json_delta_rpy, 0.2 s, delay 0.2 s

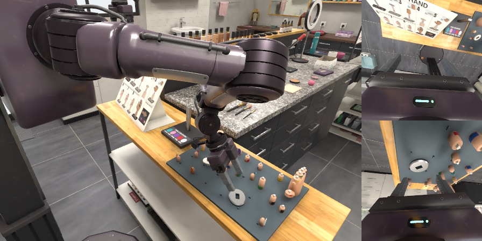R 402 -392 925, 13 -52 -85, 97 25 0, 75. L 442 243 1278, 0 0 -100, 0 -100 0, 110. Base. Camera -84 -621 1437, 62 60 -51, 70 -71 1

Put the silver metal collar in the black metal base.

{"right": {"position": {"x": -1.8, "y": -5.7, "z": 0.5}, "rotation": {"roll": 0.1, "pitch": -0.2, "yaw": -19.8}, "grip": 0.64}, "left": {"position": {"x": 0.0, "y": 0.3, "z": 0.0}}}
